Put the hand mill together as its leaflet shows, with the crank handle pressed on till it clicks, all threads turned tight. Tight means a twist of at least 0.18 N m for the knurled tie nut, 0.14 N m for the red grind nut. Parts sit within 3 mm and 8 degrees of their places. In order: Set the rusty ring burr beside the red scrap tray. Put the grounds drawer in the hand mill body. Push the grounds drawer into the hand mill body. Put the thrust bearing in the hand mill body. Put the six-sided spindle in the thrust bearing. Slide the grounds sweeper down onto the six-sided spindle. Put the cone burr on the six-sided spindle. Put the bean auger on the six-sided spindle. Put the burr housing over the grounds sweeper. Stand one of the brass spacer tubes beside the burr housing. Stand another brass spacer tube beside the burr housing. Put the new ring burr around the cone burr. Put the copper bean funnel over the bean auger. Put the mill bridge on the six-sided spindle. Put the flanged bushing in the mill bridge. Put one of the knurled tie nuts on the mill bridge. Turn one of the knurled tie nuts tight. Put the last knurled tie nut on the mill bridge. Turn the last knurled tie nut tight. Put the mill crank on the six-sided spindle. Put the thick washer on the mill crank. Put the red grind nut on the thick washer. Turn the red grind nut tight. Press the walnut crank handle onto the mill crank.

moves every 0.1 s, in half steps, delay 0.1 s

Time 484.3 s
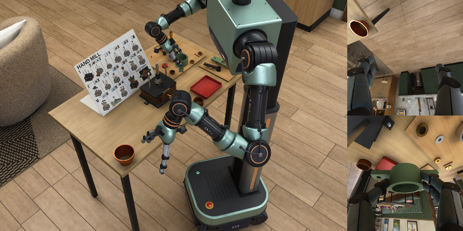C547 R500805643557582503496500600062t500460645i512538646m488542647e535732674 L474758445459589481541500409126t500575645i512426647m488426647e562752442

hold
hold
R502492499 L502494499
R502480499e499486498 L502482499e498484501
R502462499e500468497 L503464500e500466500
R503450500e498454501 L504452499e500454500
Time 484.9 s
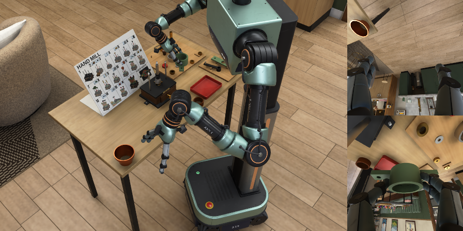C547 R499803643557582503495500600062t500460645i512538646m488542647e535731674 L474756445459589481541500409126t500575645i512426647m488426647e561750442

R504446499e496448505 L504448499e496454498
R503448500e498450504 L502450499e494456499
R502460499e502464496 L502460499e500460503
R502476499e504484489 L503476500e506472505
L504492499
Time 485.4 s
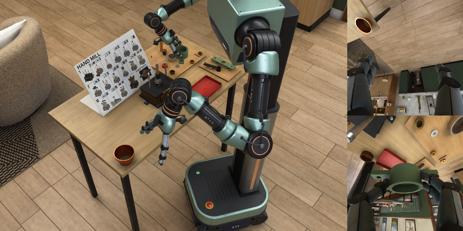C547 R500791643557582503495500600062t500460645i512538646m488542647e534718674 L474744445459589481541500409126t500575645i512426647m488426647e561738442

hold
hold
hold
hold
B497499502
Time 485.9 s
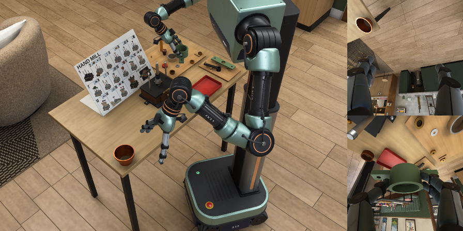C547 R500790643557582503495500600062t500460645i512538646m488542647e535718674 L474743445459589481541500409126t500575645i512426647m488426647e562737442

R503496500 B488496509
B475491519
B462486529
B452483536
B445480541
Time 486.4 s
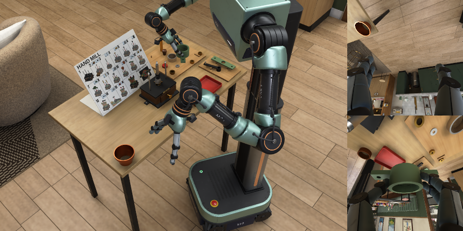C547 R502790644557582506489500599062t500460645i512538646m488542647e537717678 L487744445461590480545500411126t500575645i512426647m488426647e577736447

B442479544
B441478545
B446480542
B453482537
B461485531
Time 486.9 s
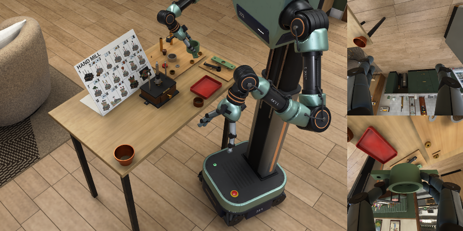C547 R516790653555582515474500597062t500460645i512538646m488542647e544718690 L533742453463589473559500419126t500575645i512426647m488426647e618737468

B473490522
B487496511
hold
hold
hold
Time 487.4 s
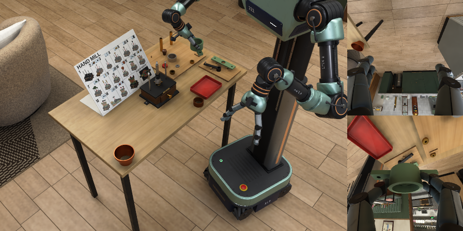C547 R521790657554582518467500594062t500460645i512538646m488542647e545718695 L551742459465589470564500423126t500575645i512426647m488426647e635737480

hold
hold
R506498508500498500500
R499504516500490500500
R489510526500480500500
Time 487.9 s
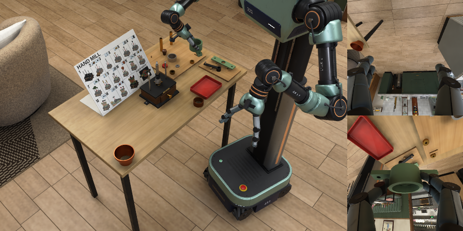C547 R520790656554582519467500594062t500460645i512538646m488542647e545718695 L550743458466589471564500423126t500575645i512426647m488426647e635736479

R484514535500470500500
R483518538500464500500
R483518540500460500500
R482514539501460502500
R483510533501462502500
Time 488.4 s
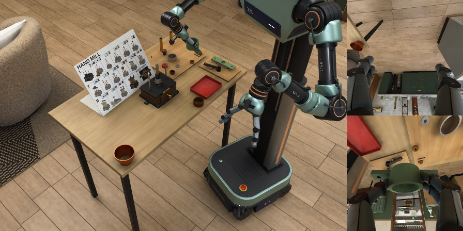C547 R515795666547582533442500582062t500460645i512538646m488542647e547721693 L550743458466589471564500423126t500575645i512426647m488426647e635737479

R481510527500462500500
R478508521500464500500
R475504517501464502500
R473500511501462502500
R472496503498460501500
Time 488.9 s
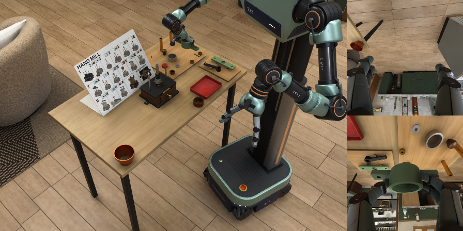C547 R509798673533582547418500557062t500460645i512538646m488542647e550725691 L550743458466589471564500423126t500575645i512426647m488426647e635737479

R472492496498462501500
R470490490500464500500
R467488480500464500500
R465484474501462502500
R465480467501460502500
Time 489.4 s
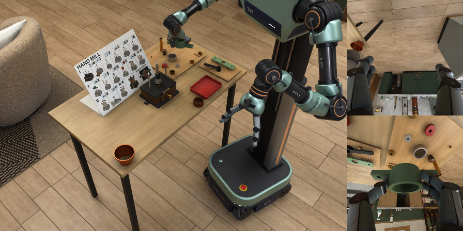C547 R500797672514582555403500525062t500460645i512538646m488542647e552729687 L550743458466589471564500423126t500575645i512426647m488426647e635737479

R463476461500462500500
R463472455500464500500
R462470446501462502500
R463468441501462502500
R463466435500462500500
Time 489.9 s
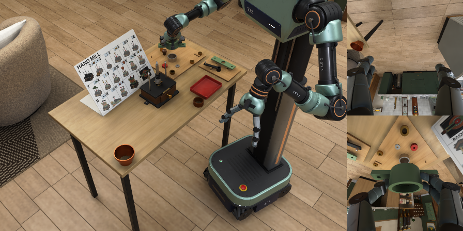C547 R488791661494582556401500489062t500460645i512538646m488542647e554738678 L550743458466589471564500423126t500575645i512426647m488426647e635737479

R463464428500462500500
R465462421500462500500
R469462413500462500500
R474462409500462500500
R479464406500462503500
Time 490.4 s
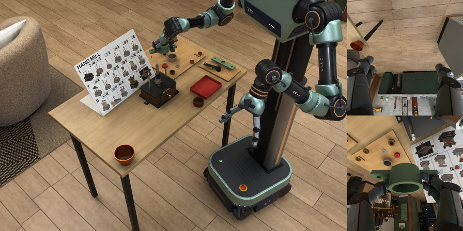C547 R479783643477582552409500459062t500460645i512538646m488542647e555748657 L550743458466589471564500423126t500575645i512426647m488426647e635737479

R486468408500462503500
R492478420500462500500
R495488436500464500500
R499508463500470500500
R502526486500478500500
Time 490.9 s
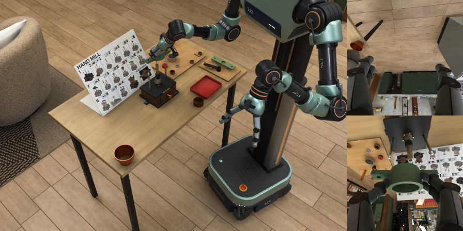C547 R473775617459582539431500428062t500460645i512538646m488542647e562753633 L550743458466589471564500423126t500575645i512426647m488426647e635737479

R503538498
R501538502498496501500
R501522502
hold
R503498500
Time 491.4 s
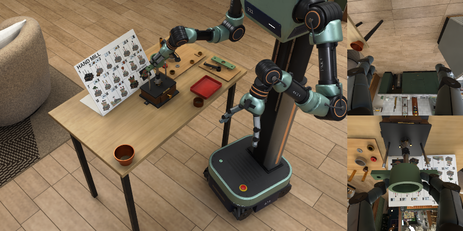C547 R473784615455582535438500421062t500460645i512538646m488542647e566754634 L550743458466589471564500423126t500575645i512426647m488426647e635736479

hold
R501498502
R499508498
R498518497501500502500 L501498502
R499516496
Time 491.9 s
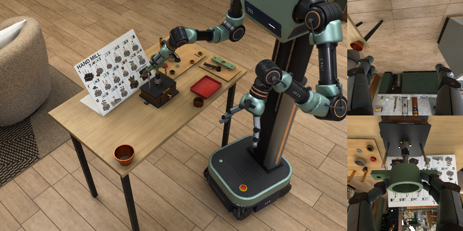C547 R473785615455582534438499421062t500460645i512538646m488542647e566754634 L550743458466589471564500423126t500575645i512426647m488426647e635736479

R499510498
R501506502
R502506503
R502504503
R501504502
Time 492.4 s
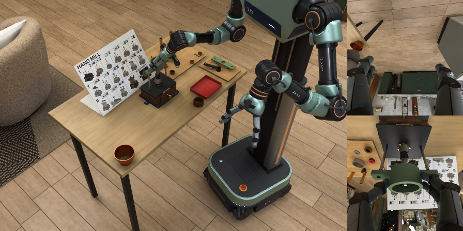C547 R472788614455582535438500421062t500460645i512538646m488542647e567754633 L550743458466589471564500423126t500575645i512426647m488426647e635737479

hold
R503500500
hold
hold
R503520500
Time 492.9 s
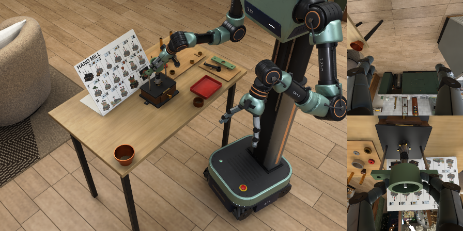C547 R472789614455582535438500421062t500460645i512538646m488542647e567754633 L550743458466589471564500423126t500575645i512426647m488426647e635737479

R503542500
R502554503
R504554502
R503554500
R503554500
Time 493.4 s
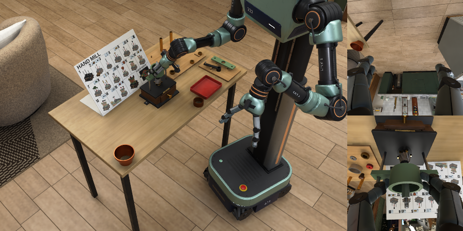C547 R472799614455582535438500421062t500460645i512538646m488542647e568754633 L550743458466589471564500423126t500575645i512426647m488426647e635737479

R501554502
R503552500
R503544500
R503534500
R501524502
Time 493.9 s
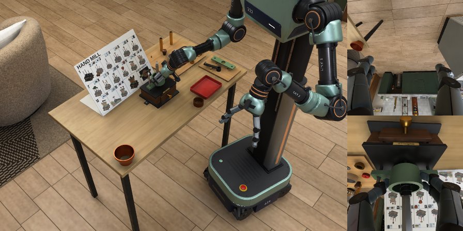C547 R472815614455582535438500421062t500460645i512538646m488542647e567754633 L550743458466589471564500423126t500575645i512426647m488426647e635737479

R501514502
R500504500
R503500500
hold
hold
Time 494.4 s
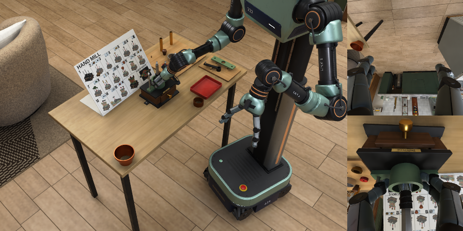C547 R472819614455582535438500421062t500460645i512538646m488542647e566754632 L550743458466589471564500423126t500575645i512426647m488426647e635737479

R501496502t500526494i500478495m500479496
Rt500509499i500492499m500493499
Rt500499500i500501500m500501500
Rt500498500i500502500m500502500
Rt500497500i500503500m500503500
R503494500t500497500i500504500m500504500
R508488497t500495500i500506500m500504500
R514480492t500504500i500495500m500495500
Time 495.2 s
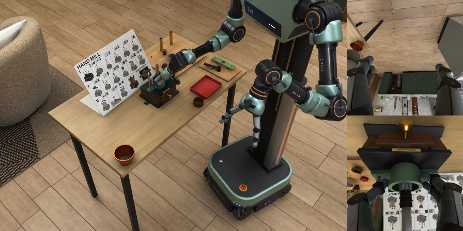C547 R472819614455582535438500421069t500457645i512541647m488544647e567754632 L550743458466589471564500423126t500575645i512426647m488426647e635737479

R524464485t500512500i500488500m500488500
R531448481500502500500
R540434490498506497500t500512500i500488500m500488500
R545426503495510494500t500512500i500489500m500488500
R546426531490514490500t500505500i500495500m500488500
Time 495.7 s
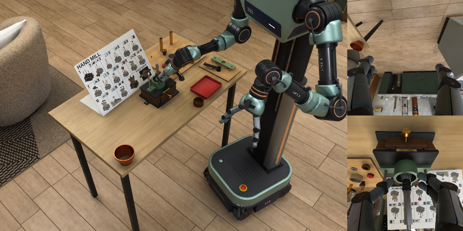C547 R479807611456583535437499422049t500467645i512532647m488535647e574753629 L550743458466589471564500423126t500575645i512426647m488426647e635737479

R541426554486518485500t500505500i500495500m500495500
R526438571486518485500t500501500i500499500
R512450579486518485500t500509498i500493499m500495499
R495468579488516487500t500502500i500498500m500498500
R481484577488514487500t500510497i500492498m500491498
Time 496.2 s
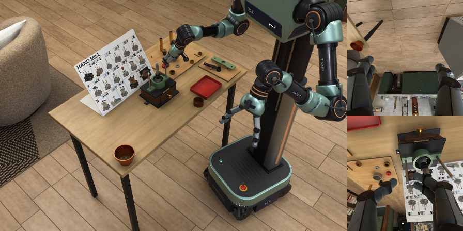C547 R488790624470590531426499432032t500476645i512524647m488525647e570751650 L550743458466589471564500423126t500575645i512426647m488426647e635737479

R469496579489514488500t500498501i500501500m500500501
R460506583489516488500t500497501m500501500
R456514588487518490500
R456520594488518491500
R459524599487518492500
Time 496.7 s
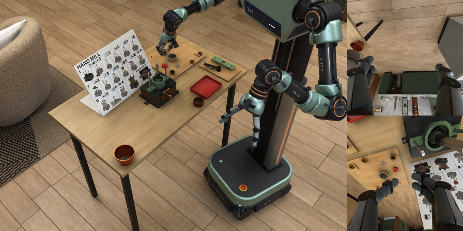C547 R480790645483596524418500443028t500477645i512522646m488522646e547730685 L550743458466589471564500423126t500575645i512426647m488426647e635737479

R465526599488518494500
R473528601488520494500
R483528603488522494500
R490526606489522496500
R497526605488522497500
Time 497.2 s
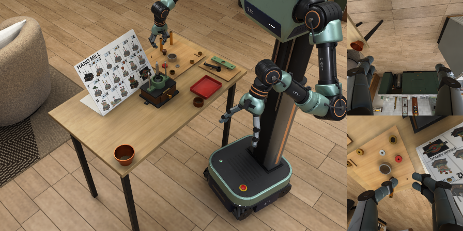C547 R471798671494599516409500459029t500476645i512522646m488523646e537706699 L550743458466589471564500423126t500575645i512426647m488426647e635737479

R502526606488522497500
R507526605490524497500
R510526603490524497500
R513524593489522498500
R512522579492520499500
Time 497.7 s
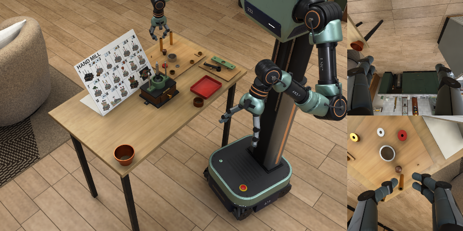C547 R471806700499600506402500480029t500476645i512522646m488523646e536700701 L550743458466589471564500423126t500575645i512426647m488426647e635737479

R512520559494518499500
R512518539494512499500
R506508518497506500500
hold
hold
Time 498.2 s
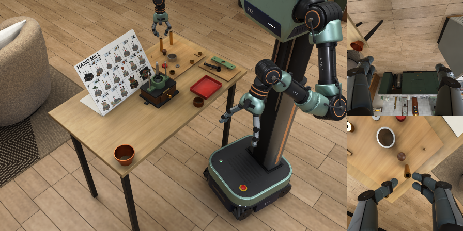C547 R473811714501600499400501493029t500476645i512522646m488523646e537707698 L550743458466589471564500423126t500575645i512426647m488426647e635737480

hold
hold
hold
R503496498
hold
hold
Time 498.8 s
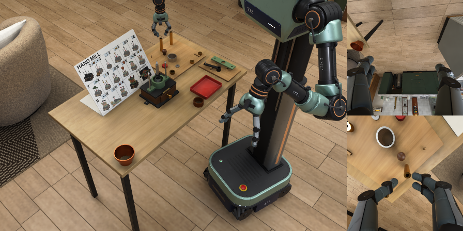C547 R473811713501600500400501493029t500476645i512522646m488523646e537707698 L550743458466589471564500423126t500575645i512426647m488426647e635737480

R500504497500506500500
R499510496500512500500
R499512496500514503500
R500510497501514502500
R502512496500514500500
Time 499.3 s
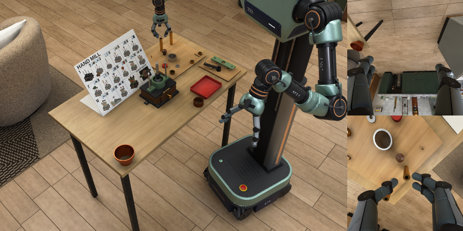C547 R473813713500600500400500500029t500476645i512522646m488523646e537710697 L550743458466589471564500423126t500575645i512426647m488426647e635737479

R500512497500514500500
R502516499501512502500
R503520500t500504500i500497500m500496500
R502518499t500505500i500496500
R502514499500500500500t500505500m500496500
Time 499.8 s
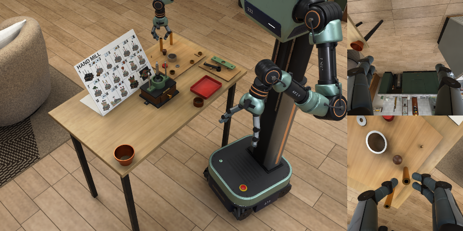C547 R472818712500600500401500510028t500477645i512522646m488522646e536715693 L550743458466589471564500423126t500575645i512426647m488426647e635737479

R503508500t500505500i500496500m500496500
Rt500505500i500496500m500496500
Rt500505500i500496500m500496500
Rt500505500i500496500m500496500
Rt500505500i500496500m500496500
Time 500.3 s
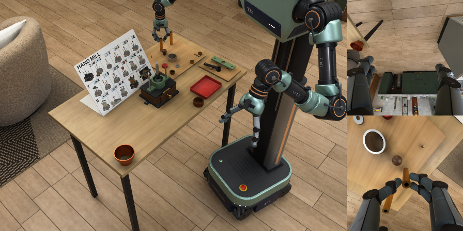C547 R472820712500600500401500510014t500485645i512516646m488516646e536717691 L550743458466589471564500423126t500575645i512426647m488426647e635737479

Rt500500499i500496500m500498500
Rt500501500i500501500m500499500
Rt500509496i500495498m500494497
Rt500517493i500490496m500488495
Rt500521489i500485493m500484493
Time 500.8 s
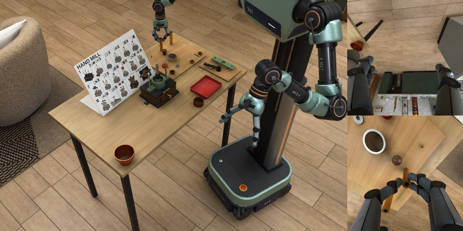C547 R472820712500600500401500510010t500486646i512514646m488514647e536717691 L550743458466589471564500423126t500575645i512426647m488426647e635737479

Rt500519490i500485493
R502494499m500484494
R502484499i500485494
R503472500
R503466500
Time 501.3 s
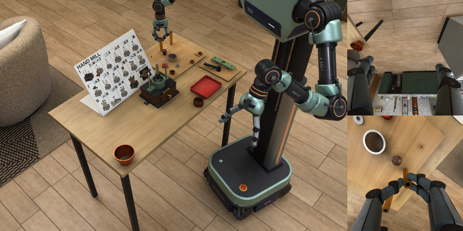C547 R472819712500600500401500510005t500490644i512512646m488513646e536716692 L550743458466589471564500423126t500575645i512426647m488426647e635737479

R503466500
R503466498
R503468498
R502478499
hold
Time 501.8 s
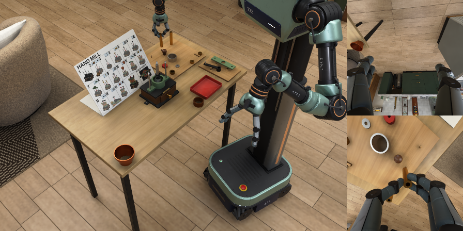C547 R472811712500600500401500510005t500490644i512512646m488513646e537707698 L550743458466589471564500423126t500575645i512426647m488426647e635737479

hold
hold
R500486487500490500500
R498476471500478500500
R496470455501468502500
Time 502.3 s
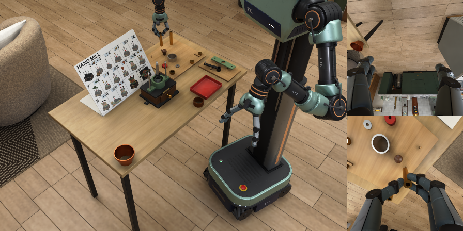C547 R472810711500600500400500508005t500490644i512512646m488513646e537705699 L550743458466589471564500423126t500575645i512426647m488426647e635737479

R498470444498464501500
R497470437498462501500
R495470436500462500500
R495470436500462500500
R495470436498462501500
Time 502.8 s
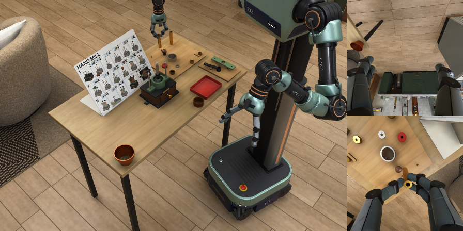C547 R471804699499600500402499479005t500490644i512512646m488513646e533695702 L550743458466589471564500423126t500575645i512426647m488426647e635737480

R495470434498460501500
R497470432500460500500t500517491i500485493m500484492
R495468431498462501500
R494468432498462501500
R496468428498462501500
